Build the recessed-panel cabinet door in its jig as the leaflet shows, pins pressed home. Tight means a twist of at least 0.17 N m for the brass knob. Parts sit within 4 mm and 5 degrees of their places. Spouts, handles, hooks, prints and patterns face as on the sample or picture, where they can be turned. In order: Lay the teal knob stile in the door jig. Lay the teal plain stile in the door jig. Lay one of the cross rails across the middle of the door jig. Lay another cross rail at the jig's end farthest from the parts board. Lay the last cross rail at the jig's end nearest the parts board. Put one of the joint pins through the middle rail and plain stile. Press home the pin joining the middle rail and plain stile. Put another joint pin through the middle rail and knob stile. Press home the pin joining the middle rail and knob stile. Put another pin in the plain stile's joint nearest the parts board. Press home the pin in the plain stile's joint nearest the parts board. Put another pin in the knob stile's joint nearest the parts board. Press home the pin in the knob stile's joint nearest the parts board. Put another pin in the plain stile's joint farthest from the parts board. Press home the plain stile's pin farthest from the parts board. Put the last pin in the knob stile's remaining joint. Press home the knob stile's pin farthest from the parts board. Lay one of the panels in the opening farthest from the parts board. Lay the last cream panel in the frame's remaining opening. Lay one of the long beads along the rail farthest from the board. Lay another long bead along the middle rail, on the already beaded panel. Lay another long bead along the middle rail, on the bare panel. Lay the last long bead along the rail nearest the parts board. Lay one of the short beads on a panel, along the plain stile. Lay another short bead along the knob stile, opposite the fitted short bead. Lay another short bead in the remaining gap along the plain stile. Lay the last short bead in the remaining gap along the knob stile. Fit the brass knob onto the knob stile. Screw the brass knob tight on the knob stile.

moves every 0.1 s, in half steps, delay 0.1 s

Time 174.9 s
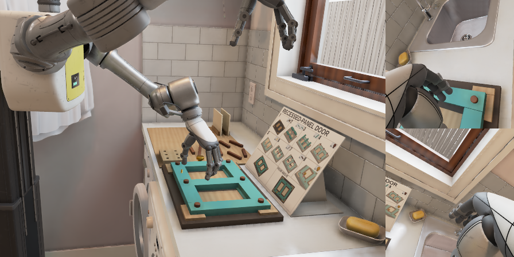C516 R543506459500600500600500495103t509490633i525612635m507613635r489613631e469494400 L512599499484598511418480553072t512492634i525400636m506406635r489407632e480569592

L513480609497478497500t502490500i500511500m500511500r500511500e483504587
L514492611498474495500t502491500i500511500m500511500r500511500
L513500613498474495500t501491500i500511500m500511500r500511500
L515500614498474495500t501492500i500511500m500511500r500511500
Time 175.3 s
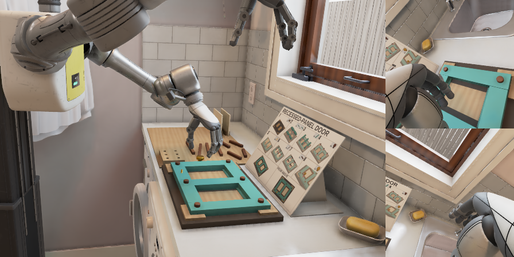C516 R543506459500600500600500495103t509490633i525612635m507613635r489613631e469494400 L515594522486599506410485541046t514479634i525413635m506420635r489421632e478568611

L515500614500472496500t501492500i500511500m500511500r500506500
L513502613501472494500t501491500i500511500m500505500r500506500
L513500613499474493500t501492500i500511500m500505500r500504500e457496577
L514498611499474493500t500498499i500502499m500502499e456492574
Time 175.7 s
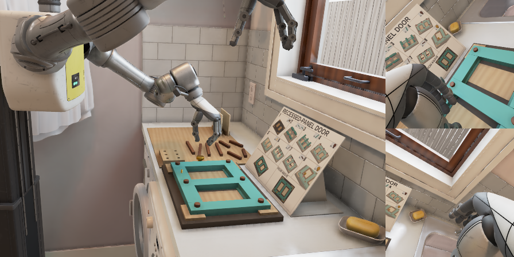C516 R543506459500600500600500495103t509490633i525612635m507613635r489613631e469494400 L519594546490599502403489522023t515469634i525427635m506433635r489431632e468571630

L514498611501472494500t501486496i499508498m500507498e454492567
L512500611501472492500t500500501i500502500m500501500e452492564
L512500611501474492500t500500502
L513500609501476494500t499503501i500498501m500499501
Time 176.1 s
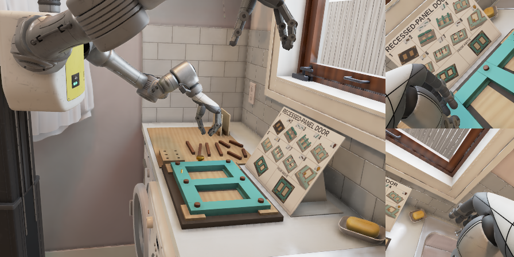C516 R543506459500600500600500495103t509490633i525612635m507613635r489613631e469494400 L522594571495600499400495501006t517459632i524435634m506438634r489434632e457569646

L514500610502480495500t501484494i499508497m500504498
L514498610502484495500t500501500i500501500m500499500e448488547
L513498609502488496500t499504502e447486544
L514500611501492498500t498509503
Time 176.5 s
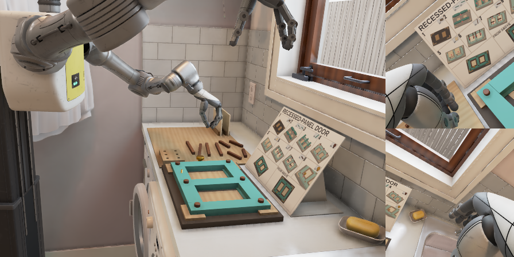C516 R543506459500600500600500495103t509490633i525612635m507613635r489613631e469494400 L526594594499600499401499486000t518455631i524439633m506439634r489434632e445566658

L514500611
L514498610501498498500
L514498610
L513498609
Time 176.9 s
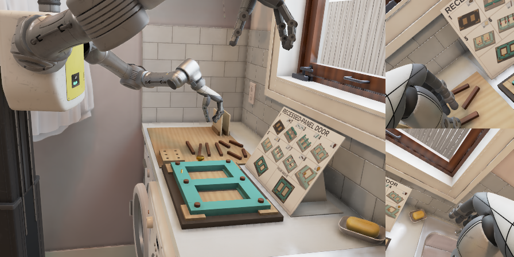C516 R543506459500600500600500495103t509490633i525612635m507613635r489613631e469494400 L529594619500600500402500482012t516464634i525436635m506435635r489434632e434560668

L513498609
L513498607e478462525
L515498608
L515498608
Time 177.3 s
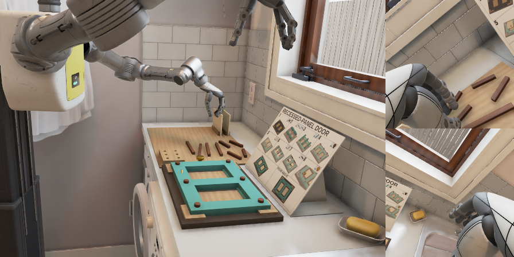C516 R543506459500600500600500495103t509490633i525612635m507613635r489613631e469494400 L533594643500600500402500482012t516464634i525436635m506435635r489434632e426551675

L513498607
L513498609
L514496610
L515496608
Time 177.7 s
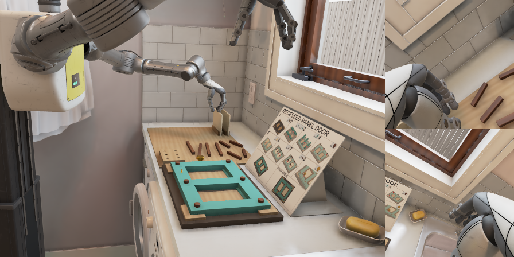C516 R543506460500600500600500495103t509490633i525612635m507613635r489613631e469494400 L537594667500600499402500482012t516464634i525436635m506435635r489434632e423545678

L513496607
L513498607
L513500598
L511504588
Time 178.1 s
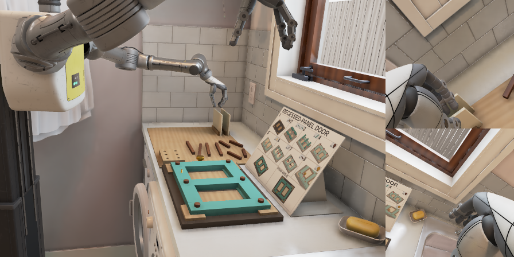C516 R543506460500600500600500495103t509490633i525612635m507613635r489613631e469494400 L540594691500600499402500482012t516464634i525436635m506435635r489434632e427541679

L507512562
L503522528
L499522506
hold
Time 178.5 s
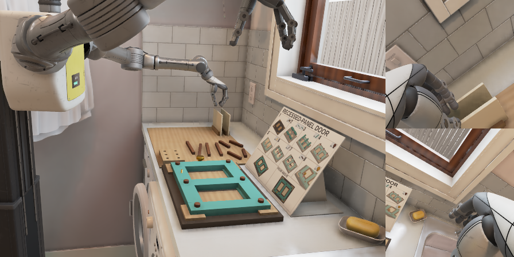C516 R543506460500600500600500495103t509490633i525612635m507613635r489613631e469494400 L543597706500600499402500482012t516464634i525436635m506435635r489434632e433542676

hold
hold
hold
hold
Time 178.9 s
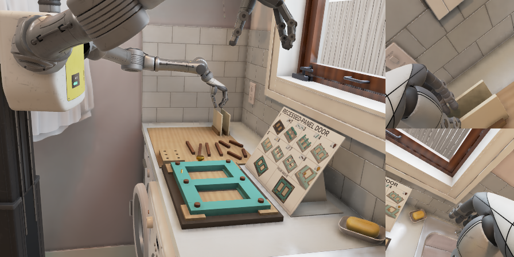C516 R543506460500600500600500495103t509490633i525612635m507613635r489613631e469494400 L543599706500600500402500482012t516464634i525436635m506435635r489434632e433542676

hold
L499496493
L497496492
hold
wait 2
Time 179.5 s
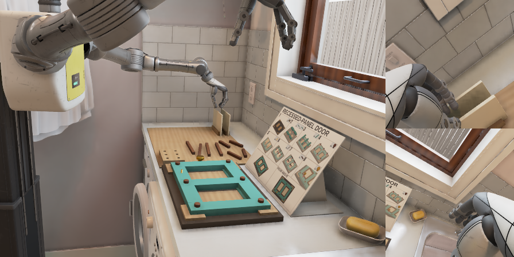C516 R543506460500600500600500495103t509490633i525612635m507613635r489613631e469494400 L543599705500600500402500482012t516464634i525436635m506435635r489434632e433542676

L499510497
L500522496
L498528495
L497528497
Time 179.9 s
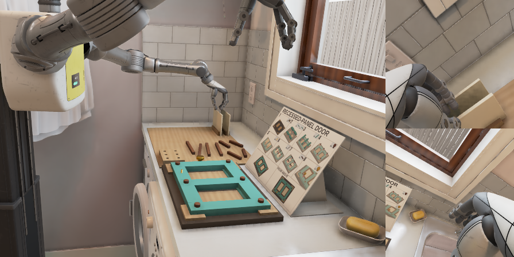C516 R543506460500600500600500495103t509490633i525612635m507613635r489613631e469494400 L543602705500600500402500482012t516464634i525436635m506435635r489434632e433544675

L497524497
L497516497
L496508498
hold
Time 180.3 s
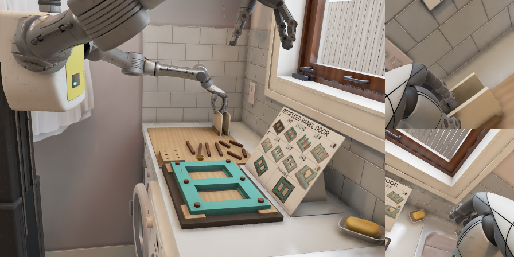C516 R543506460500600500600500495103t509490633i525612635m507613635r489613631e469494400 L543607705500600500402500482012t516464634i525436635m506435635r489434632e434547674

hold
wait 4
L496494498
hold
hold
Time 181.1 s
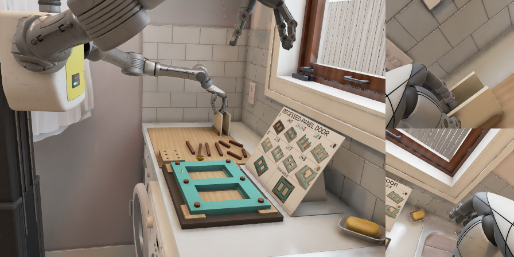C516 R543506460500600500600500495103t509490633i525612635m507613635r489613631e469494400 L543607705500600500402500482012t516464634i525436635m506435635r489434632e434547674

hold
Lt501496500i500502500m500503500r500504500
L499498497t501495500i500504500m500505500r500506500
Lt501495500r500506500
Lt501496500i500504500m500505500r500506500
Lt500501500i500504500m500502500r500505500
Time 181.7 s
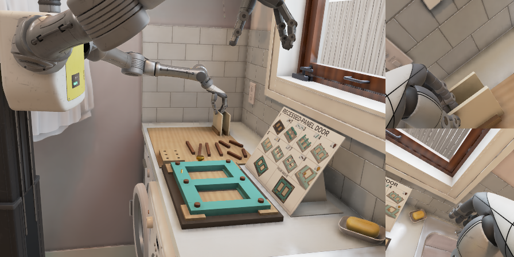C516 R543506460500600500600500495103t509490633i525612635m507613635r489613631e469494400 L543607705500600500402500482005t517460634i525439635m506439635r489440632e434547674

Lt500499500i500501500m500501500
Lt501490497i499503499m500501499r500503499
Lt502481493i499506497m500504498r500503499
Lt503476490i498509496m500506497r500504498
